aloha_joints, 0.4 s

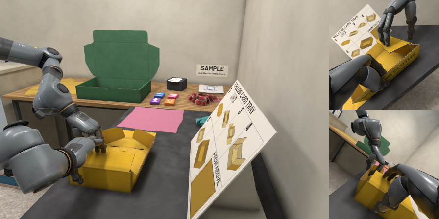R joints 13 17 -5 106 77 -77 -54, 538 -78 72, 12 49 -87, 23 84 50, 80, tips 17 -1 124, 28 94 125, 6 97 125, -17 95 121. L joints 50 59 -81 123 17 -56 77, 509 57 36, 7 -3 -100, -93 35 -8, 0, tips 17 -39 123, 24 -53 124, 6 -52 123, -13 -50 120. Torso joints 633. Base. Camera 721 -630 444, 7 93 -35, 100 -7 1
[0.878, 1.037, -1.420, 2.155, 0.296, -0.980, 1.338, 0.00, 0.017, -0.039, 0.123, 0.024, -0.053, 0.124, 0.006, -0.052, 0.123, -0.013, -0.050, 0.120, 0.221, 0.302, -0.083, 1.847, 1.338, -1.344, -0.938, 0.83, 0.017, -0.001, 0.124, 0.028, 0.094, 0.125, 0.006, 0.097, 0.125, -0.017, 0.095, 0.121, 0.633, 0.000, 0.000, 0.000]

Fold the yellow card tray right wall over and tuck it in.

[0.875, 1.034, -1.424, 2.145, 0.302, -0.971, 1.335, 0.00, 0.020, -0.062, 0.113, 0.023, -0.036, 0.116, 0.006, -0.047, 0.121, -0.013, -0.049, 0.120, 0.228, 0.301, -0.088, 1.835, 1.334, -1.343, -0.938, 0.84, 0.017, -0.002, 0.124, 0.028, 0.095, 0.125, 0.006, 0.097, 0.125, -0.017, 0.095, 0.121, 0.633, 0.000, 0.000, 0.000]
